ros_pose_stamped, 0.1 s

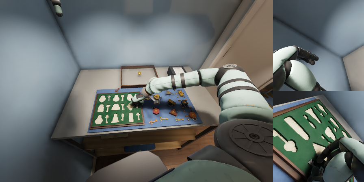R 423 -178 19, 0 0 -100, 32 95 0, 4, tips 15 27 89, 16 51 90, 5 36 59. L 479 27 515, 13 15 -98, -98 -10 -15, 81, tips 13 10 103, 18 -89 104, 3 -90 105. Base. Head -22 45. Camera 110 -32 564, 60 -27 -76, -38 -93 3
right_pose: {position: {x: 0.4225, y: -0.1780, z: 0.0193}, orientation: {x: -0.163, y: -0.987, z: 0.000, w: 0.002}}
right_gripper: {position: 0.0042}
right_thumb: {thumb_x: 0.0146, thumb_y: 0.0269, thumb_z: 0.0892}
right_index: {index_x: 0.0155, index_y: 0.0509, index_z: 0.0904}
right_middle: {middle_x: 0.0055, middle_y: 0.0365, middle_z: 0.0595}
left_pose: {position: {x: 0.4793, y: 0.0266, z: 0.5152}, orientation: {x: -0.743, y: 0.662, z: 0.000, w: 0.099}}
left_gripper: {position: 0.0806}
left_thumb: {thumb_x: 0.0127, thumb_y: 0.0103, thumb_z: 0.1033}
left_index: {index_x: 0.0178, index_y: -0.0890, index_z: 0.1043}
left_middle: {middle_x: 0.0034, middle_y: -0.0895, middle_z: 0.1052}
base: {forward: 0.0000, left: 0.0000, turn_left: 0.000}
head: {pan: -0.388, tilt: 0.780}

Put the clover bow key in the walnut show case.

right_pose: {position: {x: 0.4231, y: -0.1778, z: 0.0237}, orientation: {x: -0.163, y: -0.987, z: 0.000, w: 0.002}}
right_gripper: {position: 0.0105}
right_thumb: {thumb_x: 0.0146, thumb_y: 0.0209, thumb_z: 0.0902}
right_index: {index_x: 0.0145, index_y: 0.0579, index_z: 0.0914}
right_middle: {middle_x: 0.0047, middle_y: 0.0366, middle_z: 0.0620}
left_pose: {position: {x: 0.4793, y: 0.0268, z: 0.5152}, orientation: {x: -0.743, y: 0.662, z: 0.000, w: 0.098}}
